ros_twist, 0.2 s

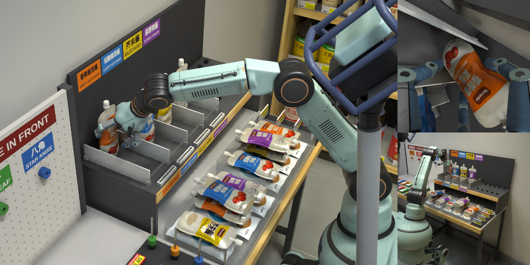R 665 231 260, 61 -2 -79, 79 -2 61, 79, tips 0 -47 146, 42 23 147, -42 24 147. Base. Camera -100 1261 1214, 34 -72 -60, -89 -46 4

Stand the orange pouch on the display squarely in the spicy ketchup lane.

twist: {linear: {x: 0.006, y: 0.004, z: 0.003}, angular: {x: 0.00, y: 0.00, z: 0.00}}
gripper: {position: 0.067}
thumb: {thumb_x: 0.000, thumb_y: 0.022, thumb_z: 0.000}
index: {index_x: -0.012, index_y: -0.008, index_z: 0.000}
middle: {middle_x: 0.012, middle_y: -0.006, middle_z: 0.000}
cmd_vel: {linear: {x: 0.000, y: 0.000}, angular: {z: 0.00}}
